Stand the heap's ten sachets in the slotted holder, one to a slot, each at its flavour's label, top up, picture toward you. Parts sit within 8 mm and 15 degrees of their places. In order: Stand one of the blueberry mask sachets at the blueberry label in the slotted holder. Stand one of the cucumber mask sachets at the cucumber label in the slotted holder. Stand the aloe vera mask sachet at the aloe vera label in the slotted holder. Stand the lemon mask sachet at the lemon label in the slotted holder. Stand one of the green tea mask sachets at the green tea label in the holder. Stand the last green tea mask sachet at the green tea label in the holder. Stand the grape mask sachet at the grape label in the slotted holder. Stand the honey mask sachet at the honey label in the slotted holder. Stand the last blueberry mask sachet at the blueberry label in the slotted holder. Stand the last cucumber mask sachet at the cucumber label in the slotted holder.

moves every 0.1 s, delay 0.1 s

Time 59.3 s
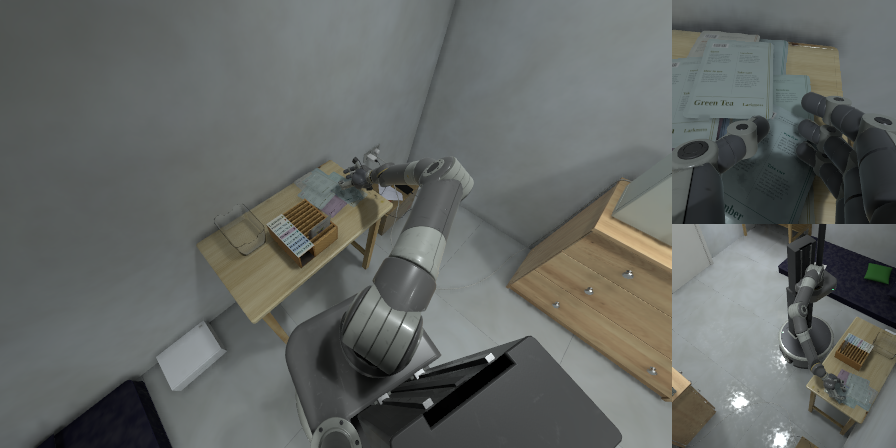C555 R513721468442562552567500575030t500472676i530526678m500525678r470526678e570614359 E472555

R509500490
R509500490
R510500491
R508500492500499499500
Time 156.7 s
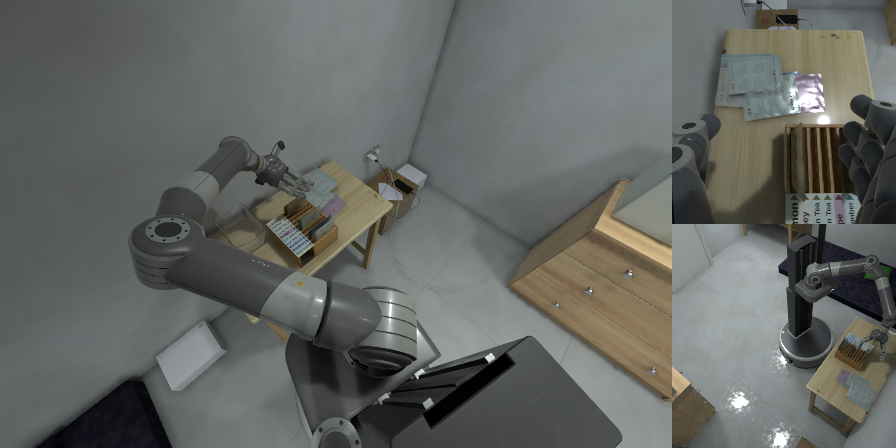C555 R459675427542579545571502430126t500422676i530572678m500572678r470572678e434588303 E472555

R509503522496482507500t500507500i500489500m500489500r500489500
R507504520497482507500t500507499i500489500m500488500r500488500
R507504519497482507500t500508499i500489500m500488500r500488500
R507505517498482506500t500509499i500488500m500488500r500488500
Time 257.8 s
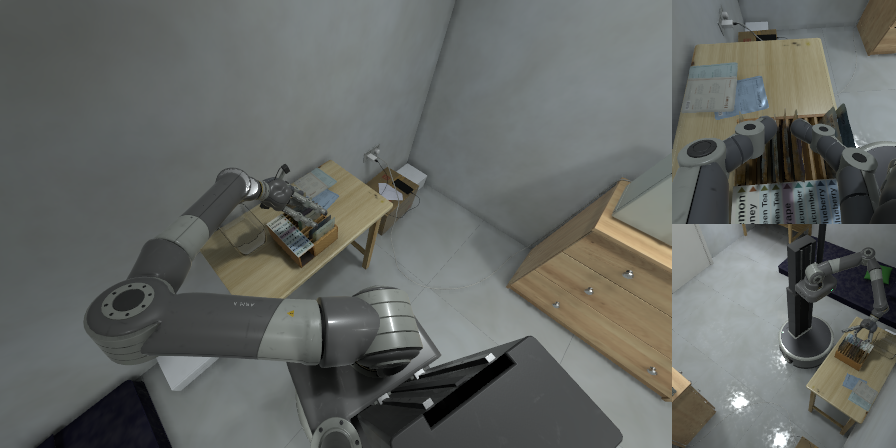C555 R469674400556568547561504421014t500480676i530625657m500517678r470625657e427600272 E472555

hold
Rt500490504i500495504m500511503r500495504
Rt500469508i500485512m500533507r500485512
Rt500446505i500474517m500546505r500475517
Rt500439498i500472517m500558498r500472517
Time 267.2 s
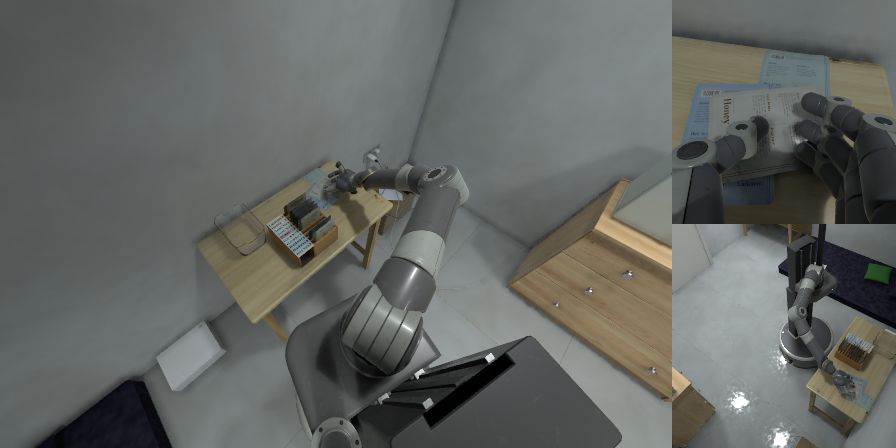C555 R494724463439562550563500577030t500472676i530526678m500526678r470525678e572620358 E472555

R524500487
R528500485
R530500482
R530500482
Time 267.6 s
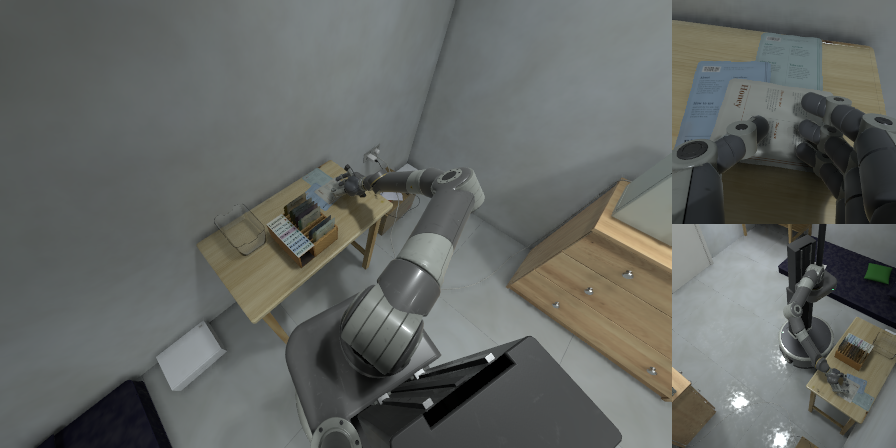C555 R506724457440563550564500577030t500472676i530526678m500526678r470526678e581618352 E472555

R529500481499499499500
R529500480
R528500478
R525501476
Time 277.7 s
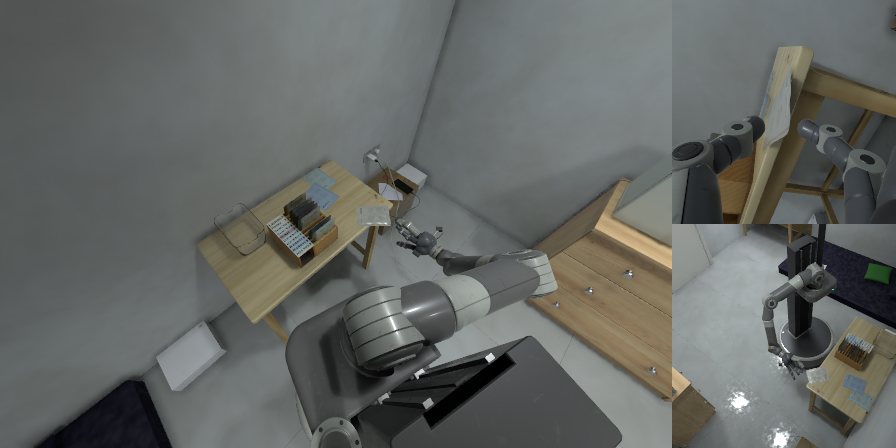C555 R572732407436508576521598507033t500469676i530623659m500525678r470624658e611639309 E472555

R494506505495507512500t500501499i500500499m500497499r500499501e495506509
R490503510496505509500t500503500i500502498m500500501r500501499e495505510
R487502513497504506500i500501499m500498500r500500499e495505510
R486500517499503504500t500502500i500501499r500499501e494504511
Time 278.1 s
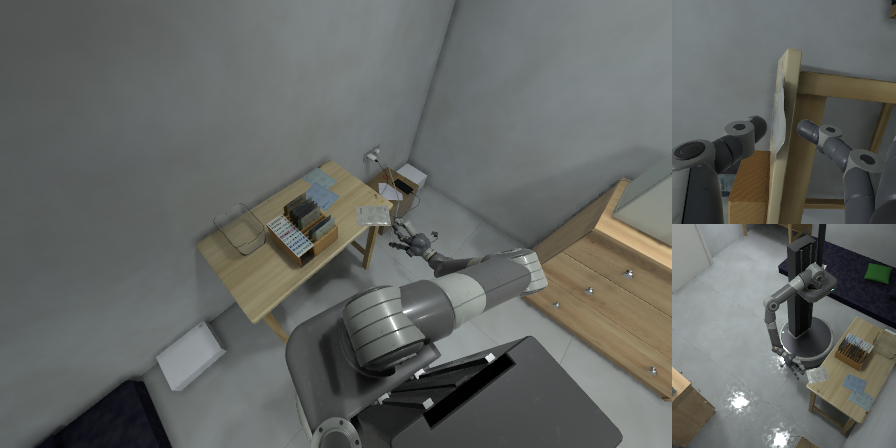C555 R568734411442505581507600499030t500471676i530621661m500525678r470622659e609641313 E472555

R484501518499502503500t500501500i500505496m500501500r500503497e494505510
R484501518498502502500e495505509
R485499517499502502500i500505496r500504496
R491499510i500504496r500504496
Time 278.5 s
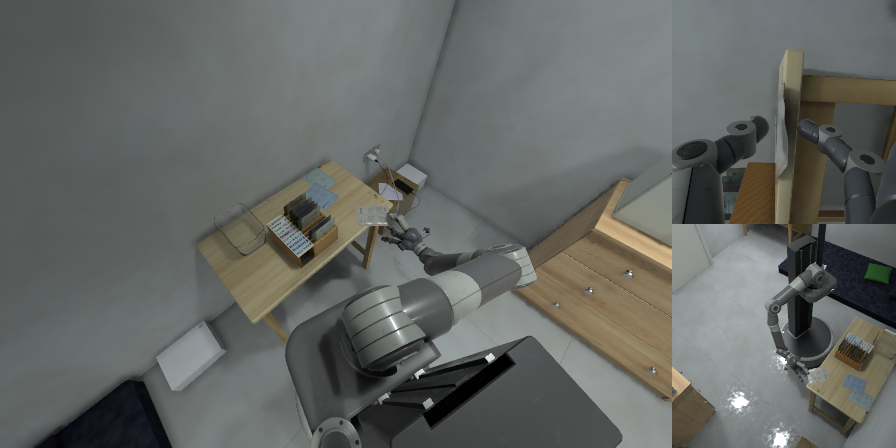C555 R561734419443503582503600498030t500472676i530623659m500525678r470622660e606644317 E472555

R498500503i500502498
Rr500503497
Rt500504500m500496500
Rt500505500m500495500
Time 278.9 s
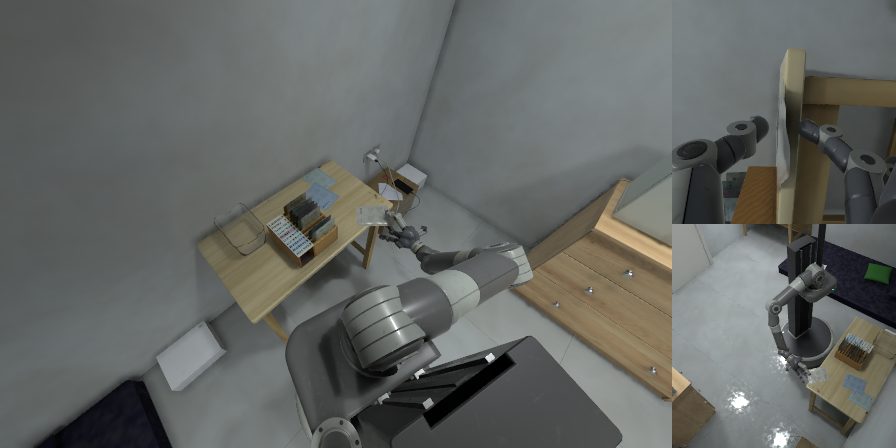C555 R560734420444503583502600497029t500472676i530625657m500525678r470621661e606644318 E472555

Rt500505500r500504496
Rt500505500m500495500
Rt500505500m500495500
Rt500505500m500495500
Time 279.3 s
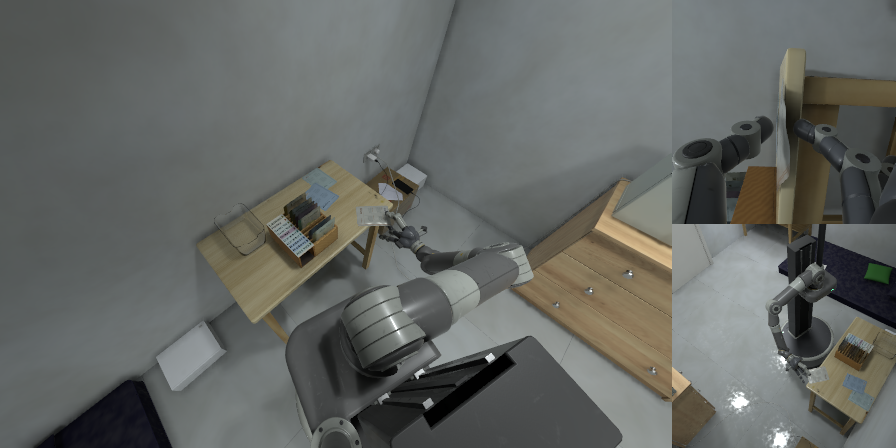C555 R560734420444503583502600497017t500478676i530625657m500519678r470620661e606644317 E472555

Rt500505500m500495500
Rt500505500m500495500
Rt500505500m500495500
Rt500505500m500495500
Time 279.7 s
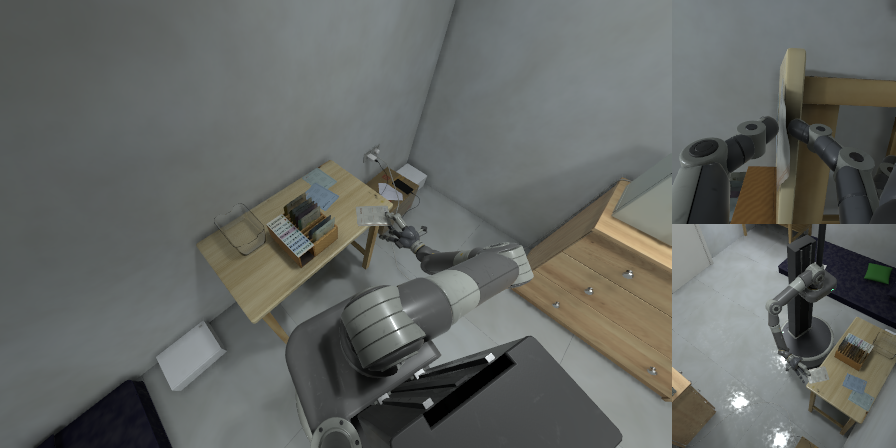C555 R560734420444503583502600497006t500483676i530625657m500513678r470620661e606644318 E472555

Rt500505500m500495500
Rt500505500m500495500
Rt500505500m500495500
Rt500505500m500493499
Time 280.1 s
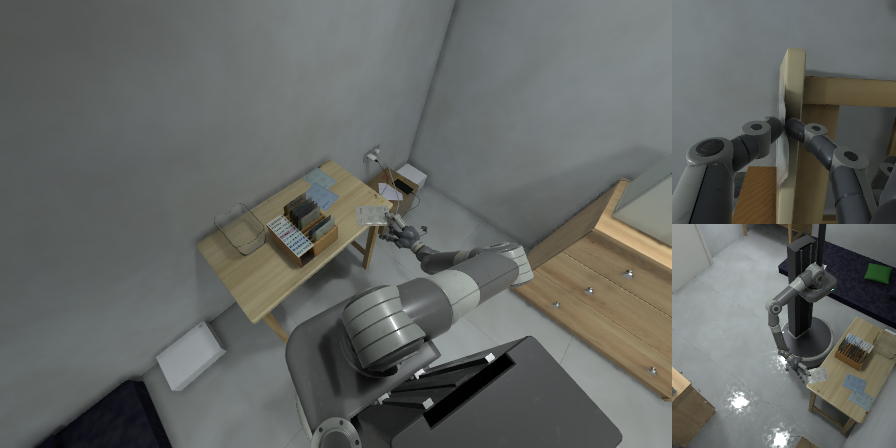C555 R560734420444503583502600497000t500487677i530625657m500511680r470620661e606644318 E472555

Rt500503500m500495499
Rt500504498i500497502m500492497r500503497
Rt500505498i500495505r500502498
R500499500499500500500i500494505r500501499
R499493500498500499500i500495504
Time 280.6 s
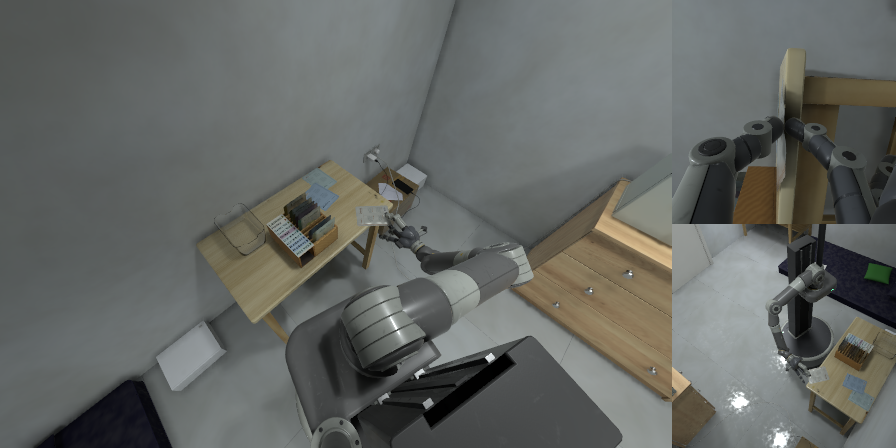C555 R560734420444504583502600497000t500488677i530621660m500511680r470618663e606644318 E472555

R499487500496500496500i500496503r500502498
R500480501494500494500
R499475501492499493500
R497470501489498491500e504443503
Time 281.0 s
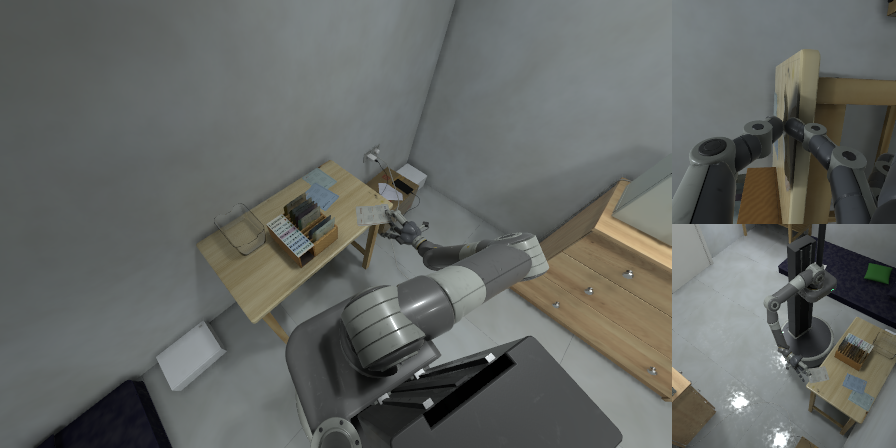C555 R560726420445515582510599488000t500488677i530617663m500511680r470616665e608628319 E472555

R495466502487498490500e498433504
R493465503486497489500
R490467503485496489500
R488467505485496489500t500504499
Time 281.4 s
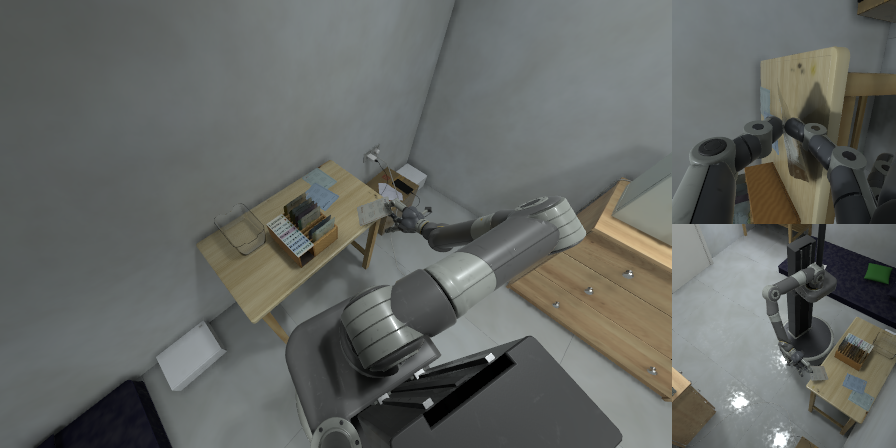C555 R557712421446541574527591469000t500488677i530617663m500511680r470616665e603597323 E472555

R486466506486496488500
R484465507487496486500
R481465508488496486500i500501500
R478465509490497485500
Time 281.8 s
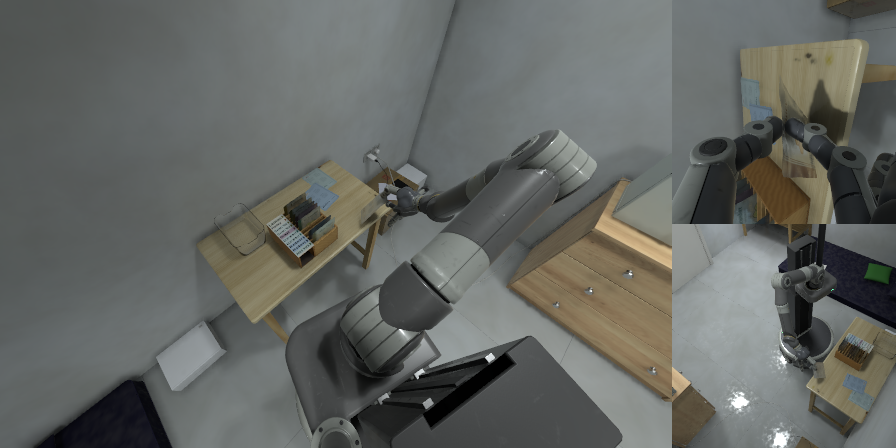C555 R551698423453564561546577454000t500488677i530618663m500511680r470615665e583568330 E472555

R476465509492498483500
R475465508494499483500i500501499
R476467508495500484500i500502498
R479472508497501486500
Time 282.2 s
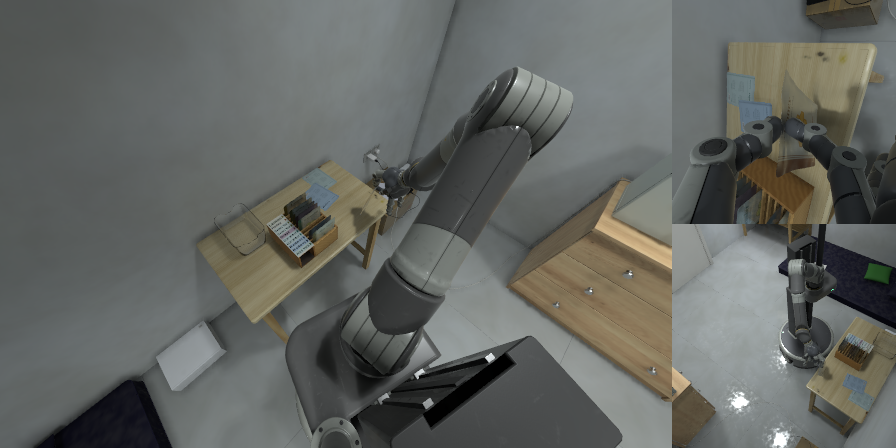C555 R541683426470579553563558449000t500488677i530619662m500511680r470615665e558548331 E472555

R481478507498501488500i500499500
R484482505499501489500
R485483505500501490500
R487485504500502491500
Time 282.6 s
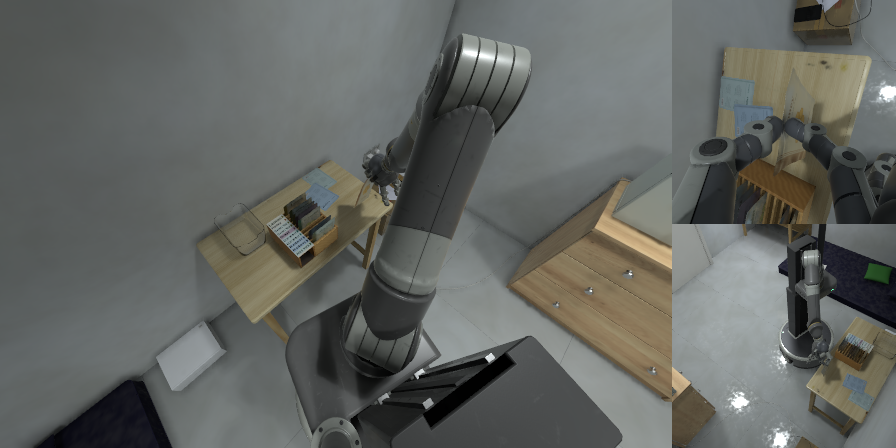C555 R534674428485584553571546447000t500488677i530618662m500511680r470615665e540541329 E472555

R488488504500502493500
R489490503500501494500
R490491503500501493500
R489491503501501493500
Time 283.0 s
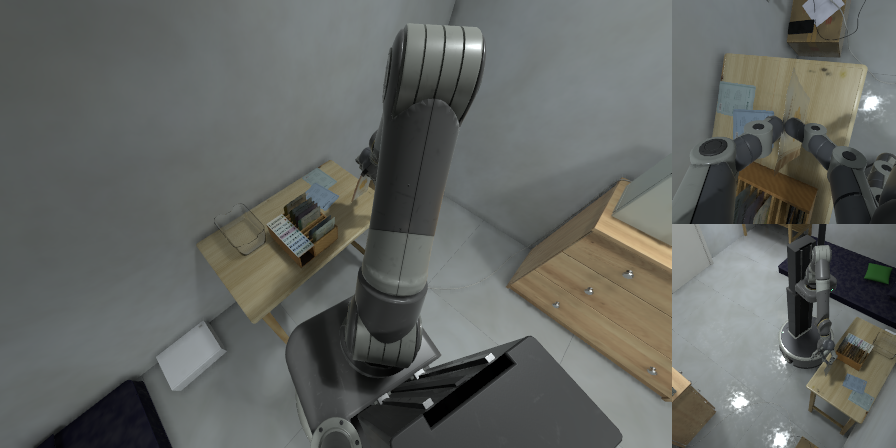C555 R529670430495584553574539445000t500488677i530618662m500511680r470615665e525538327 E472555

R488490503501502494500
R490491502501502494500
R488491503501502493500
R488492503501502493500
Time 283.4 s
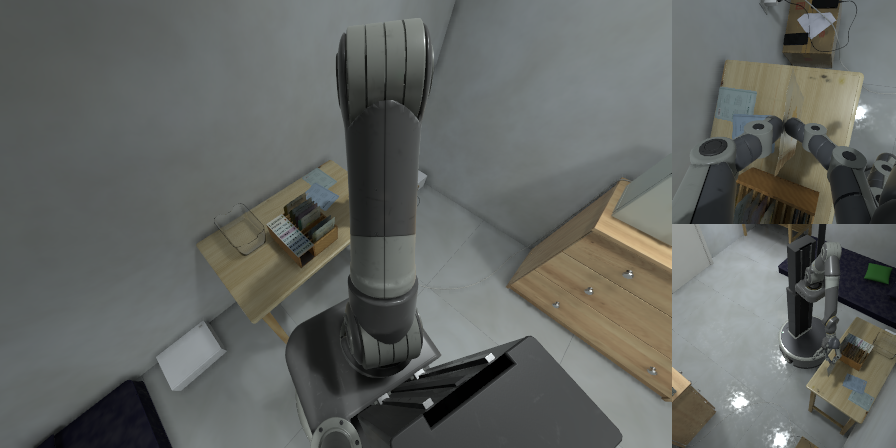C555 R525665431504584555576533444000t500488677i530618662m500511680r470615665e510537325 E472555

R487492504501502494500
R488493503501502494500
R488492504501502493500
R485492505502502493500
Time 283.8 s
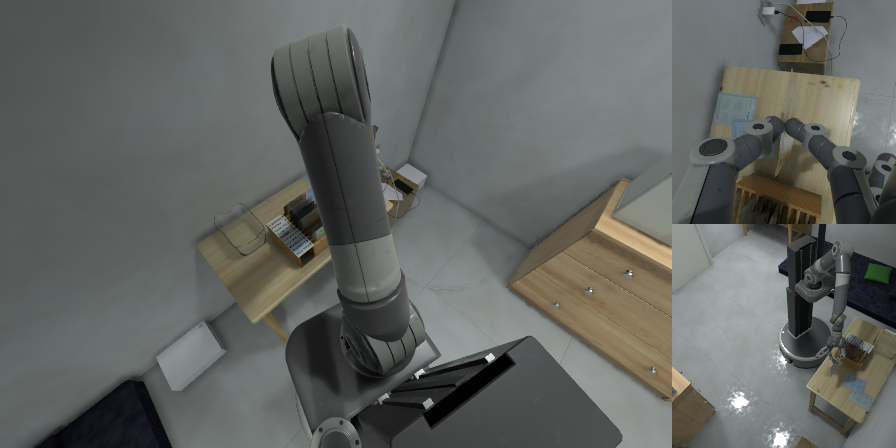C555 R520662432513582556577527443000t500488677i530618662m500511680r470615665e492540322 E472555

R482492505502503492500e454515490
R483492505502503491500e451519489
R482492505503503492500
R477491506503503491500e446529486
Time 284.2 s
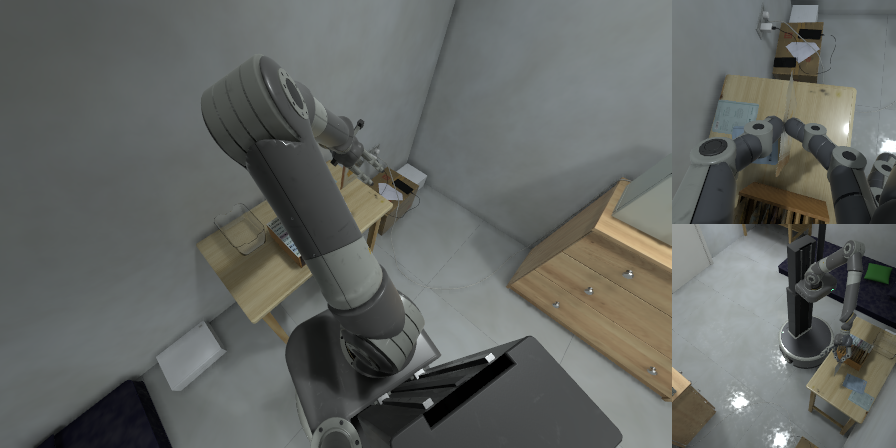C555 R512658434524578558578521440000t500488677i530618662m500511680r470615665e473547317 E472555

R470490508503504488500e437542482
R463489511504505486500e436552480
R462489511505505487500e442557480
R467491510505505488500e452558483
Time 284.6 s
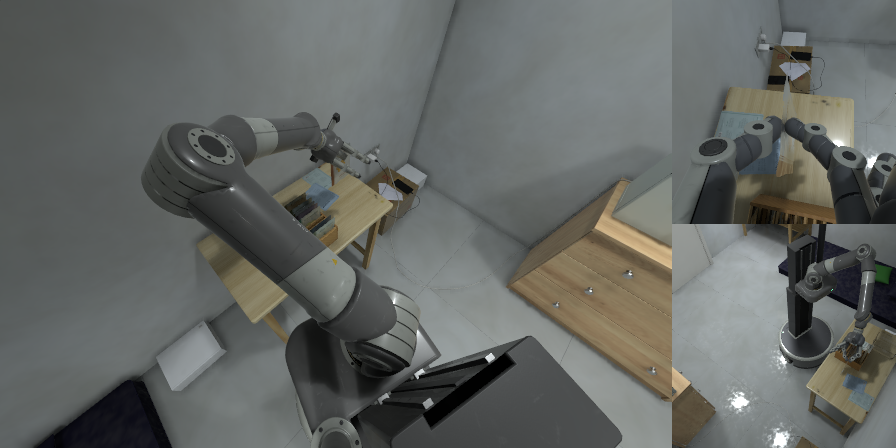C555 R498652438541569560576510436000t500488677i530618662m500511680r470615665e448567308 E472555

R473494507503504490500e467548489
R480496506502503493500t500504498e479535493
R490498503
R498500501501500499500
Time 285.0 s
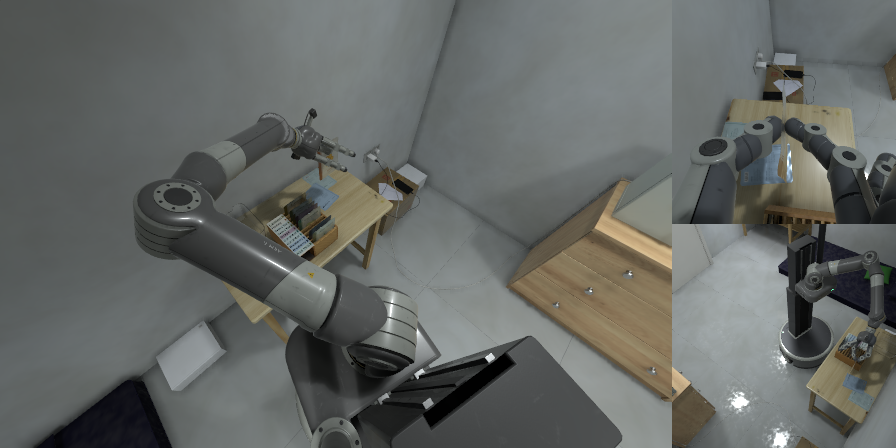C555 R489650441550562560574505433000t500488677i530618662m500511680r470615665e438582305 E472555

hold
hold
hold
hold
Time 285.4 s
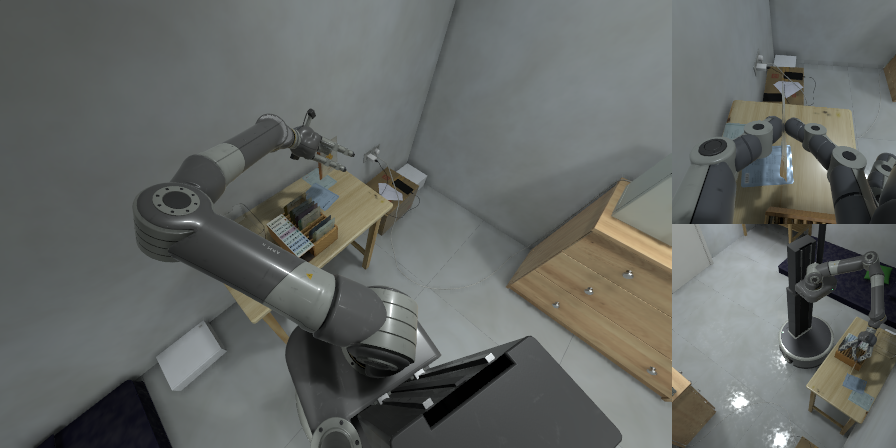C555 R489650441550561561575505434000t500488677i530618662m500511680r470615665e437582305 E472555

R501500500
R501501500
hold
R501500500
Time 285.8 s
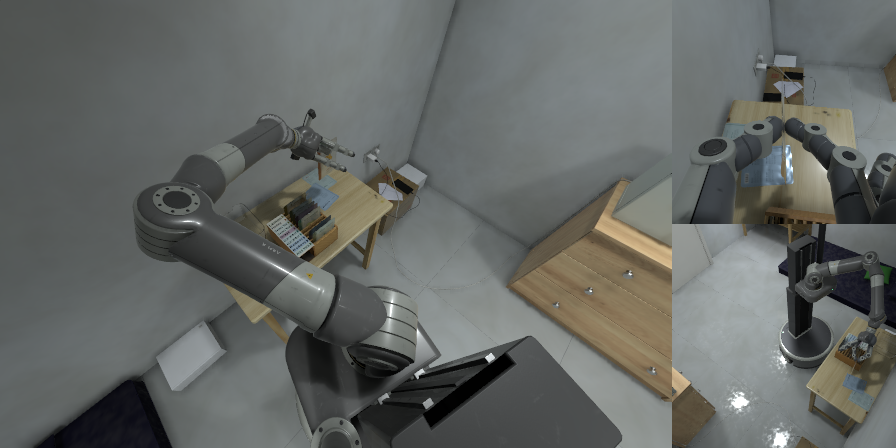C555 R489650441550561561575505434000t500488677i530618662m500511680r470615665e437582305 E472555

hold
hold
hold
hold
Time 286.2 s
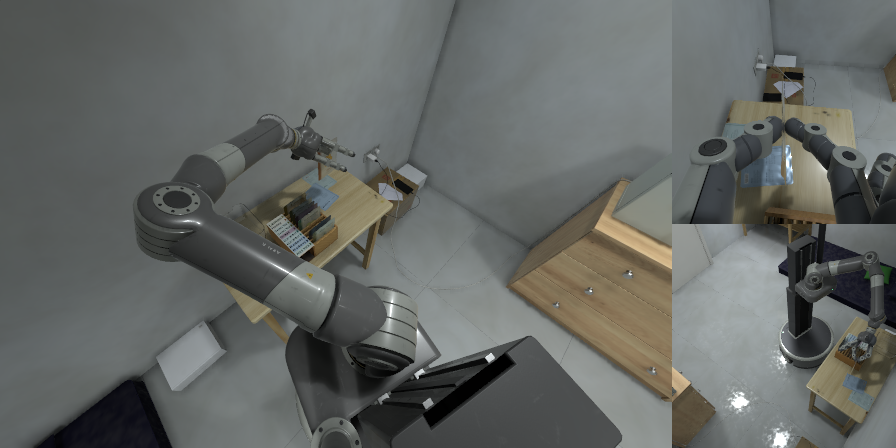C555 R489650441550562561575505434000t500488677i530618662m500511680r470615665e437582305 E472555

R496500496499501500500
R492499492498502501500
R487499488498502502500
R485499484498502502500
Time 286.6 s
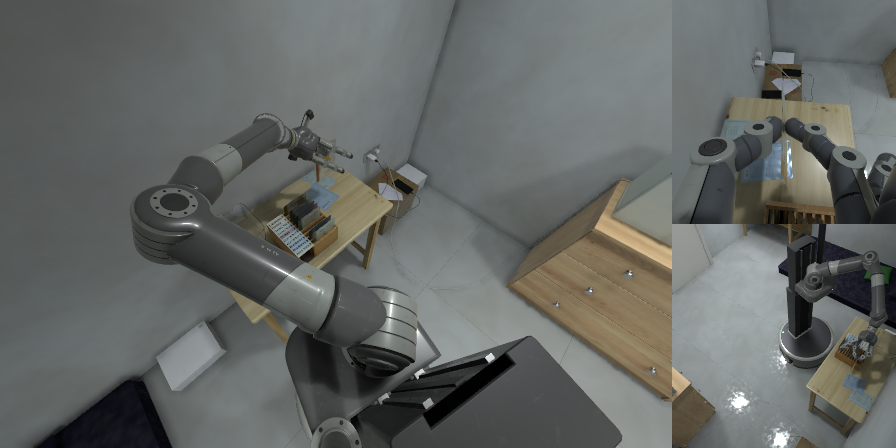C555 R486650438550564559573505432000t500488677i530618662m500511680r470615665e437582302 E472555

R482499481498502502500
R478499478498502502500
R476500475498503501500
R474500473498503501500
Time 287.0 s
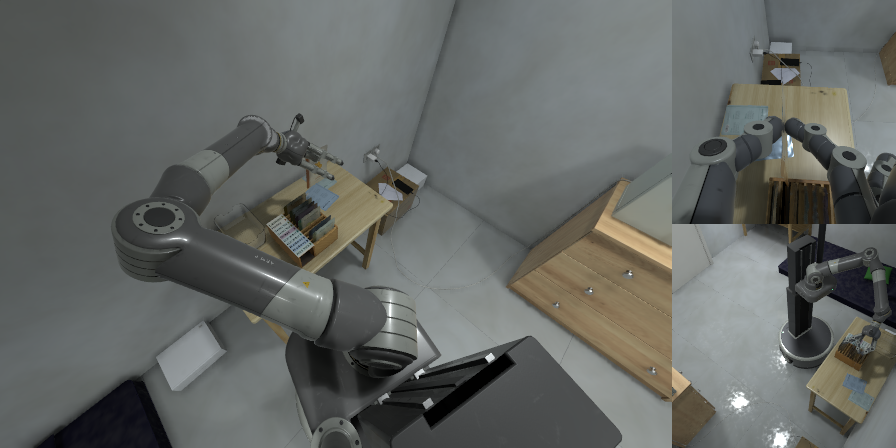C555 R477650428550567555571505429000t500488676i530618662m500511680r470615665e434582293 E472555

R473500473498502502500
R475501474498502502500
R479504478497503502500
R481507482
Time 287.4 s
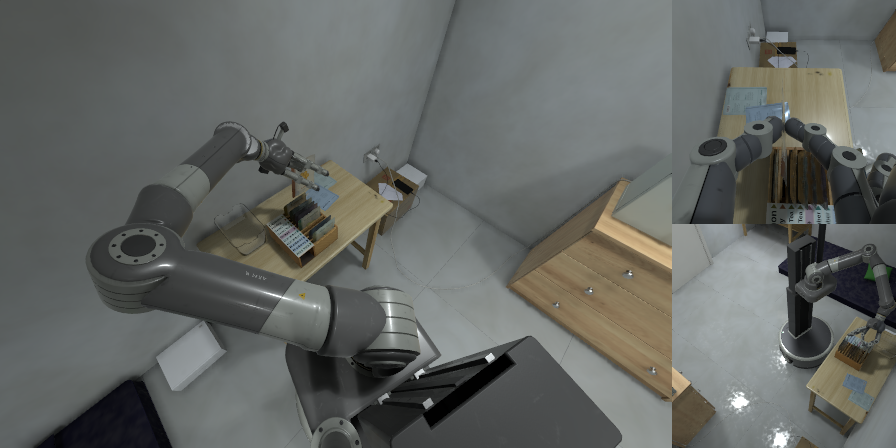C555 R466651416550570551568505427000t500488676i530618662m500511680r470615665e432583284 E472555

R485510487498502501500
R489513489
R493517494499501501500
R496520498e498506502
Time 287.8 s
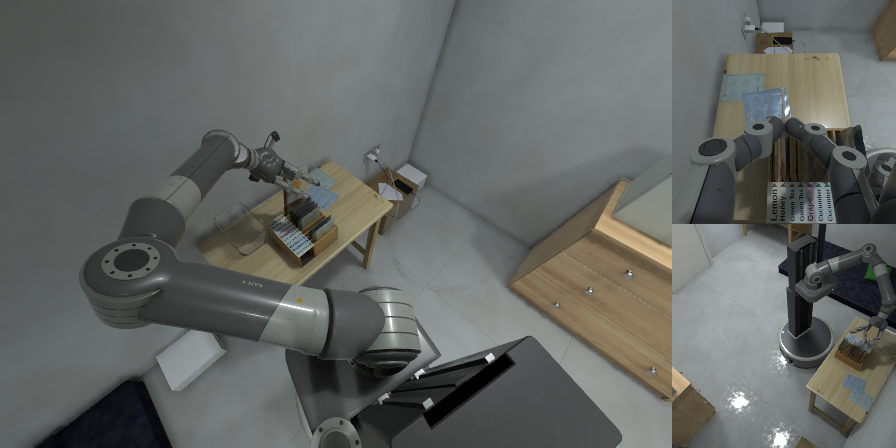C555 R461657411550571549567504425000t500488676i530618662m500511680r470615665e431586281 E472555

R498520500
R499519501
R499516501
R499513501
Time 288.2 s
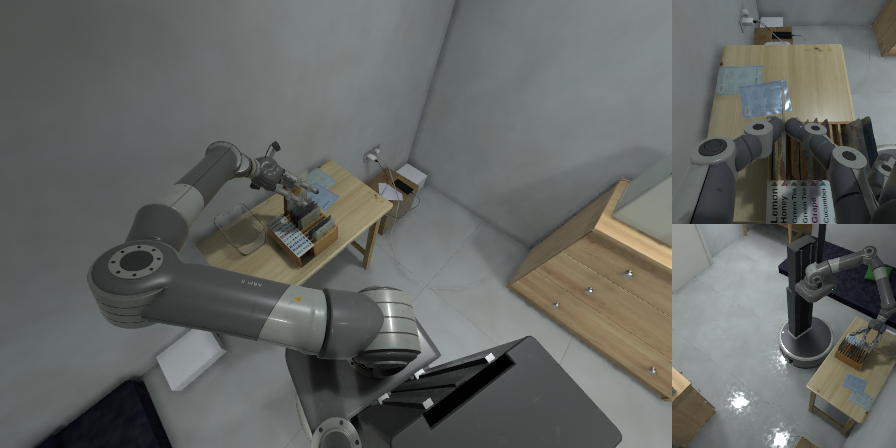C555 R460665412550571549566504425000t500488676i530618662m500511680r470615665e430590282 E472555

R499511501
R499509501
R500508500
R500508500
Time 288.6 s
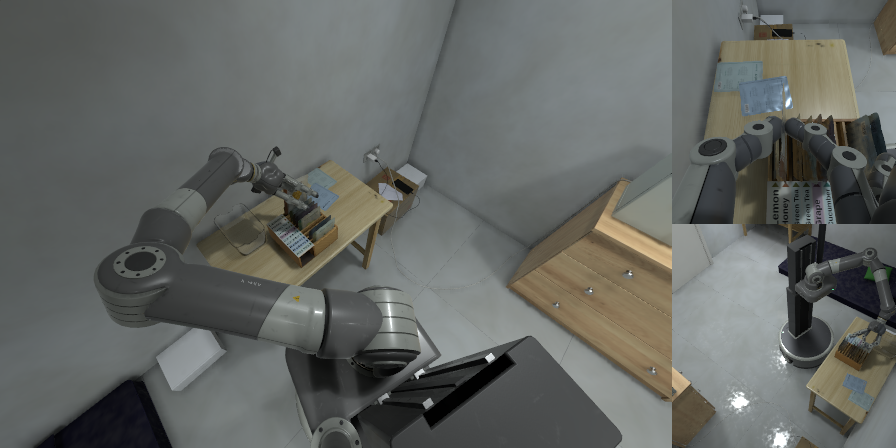C555 R459669412550571549566504425000t500488676i530618662m500511680r470615665e429592283 E472555

R500509500
R501509500
R503508502
R505506504
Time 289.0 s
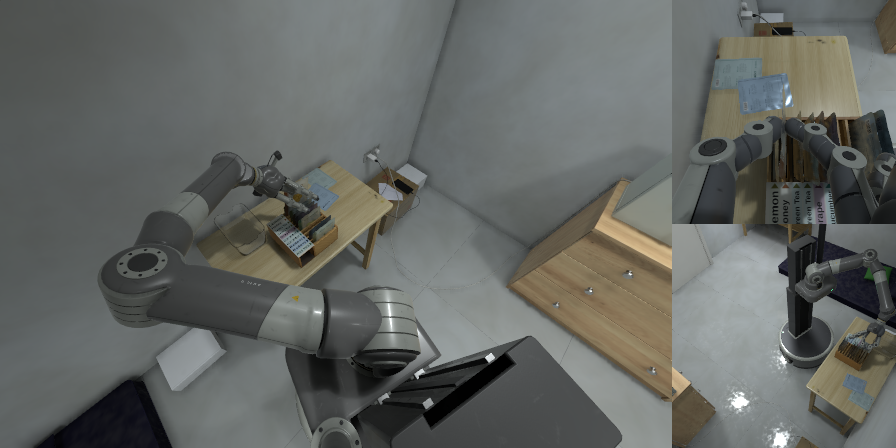C555 R460673412550571549566504425000t500488676i530618662m500511680r470615665e429595284 E472555

R505504505
R505503505
R503504503
R501506501
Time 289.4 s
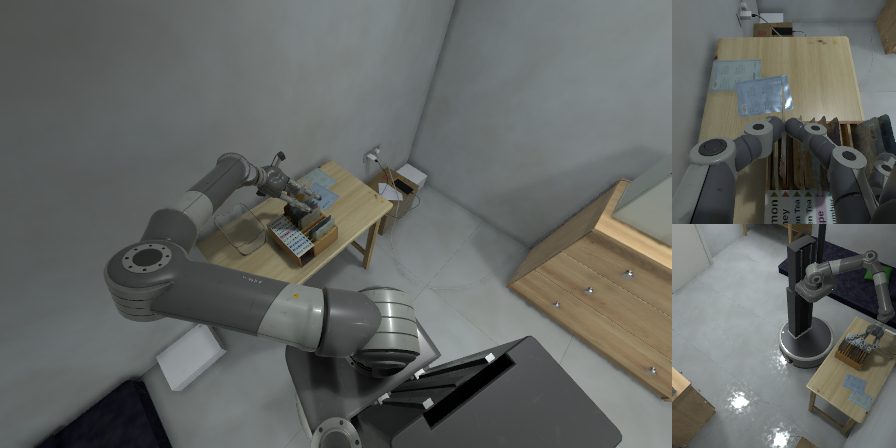C555 R462675414550571549566504425000t500488676i530618662m500511680r470615665e428595286 E472555

R499508499
R498509497
R495511493
R493513490
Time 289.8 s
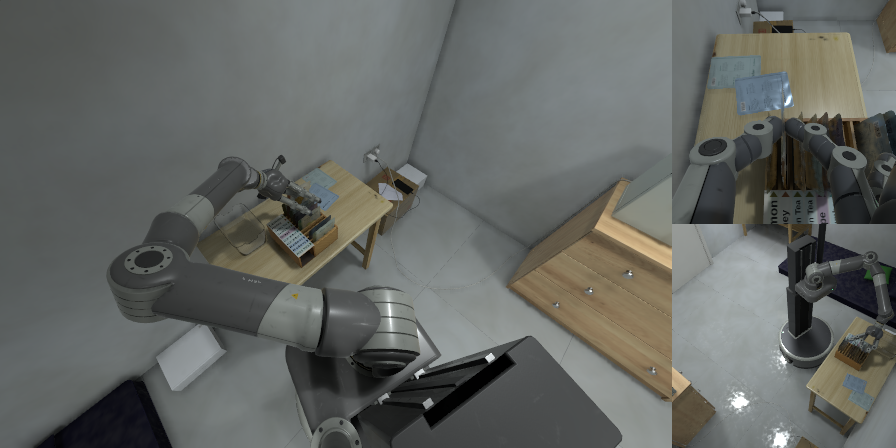C555 R461679413550571549566504425000t500488676i530618662m500511680r470615665e428598285 E472555

R491515489
R492514491
R496509495
hold
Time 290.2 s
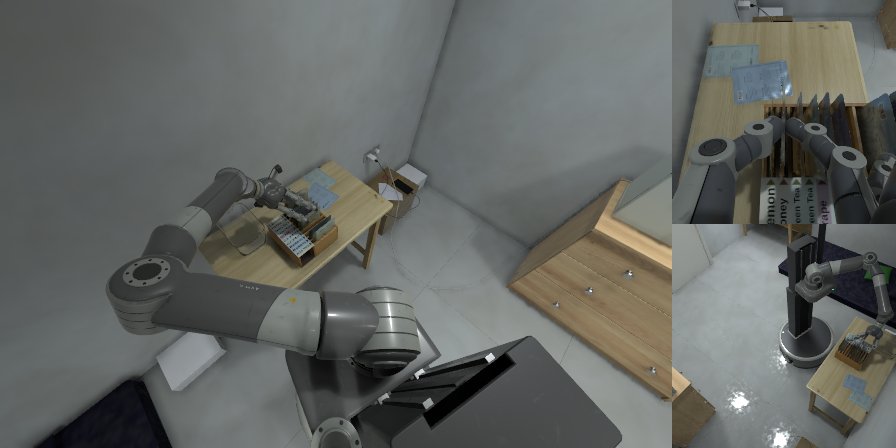C555 R458685409550571549566504425000t500488676i530618662m500511680r470615665e427602282 E472555

R500500500
hold
hold
hold
